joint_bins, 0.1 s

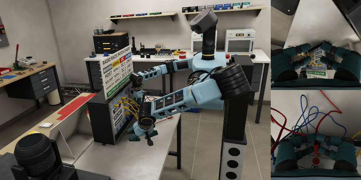R joints 72 25 -80 87 64 -101 -31, 502 -126 952, 3 -24 -97, 0 97 -24, 0, tips 19 -6 109, 19 7 108, -19 11 108, -19 -12 108. L joints 44 131 -66 134 -43 42 22, 316 365 1044, 34 -43 -84, 79 61 0, 21, tips 19 18 109, 19 -19 109, -19 -19 109, -19 19 109. Torso joints 762. Base. Camera 14 1094 1607, 36 -85 -38, -93 -36 -8

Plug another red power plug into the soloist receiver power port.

128 127 128 126 128 128 127 1 128 128 128 128 128 128 128 128 128 128 128 128 128 128 128 128 128 128 128 47 128 128 128 128 128 128 128 128 128 128 128 128 128 128 128 128
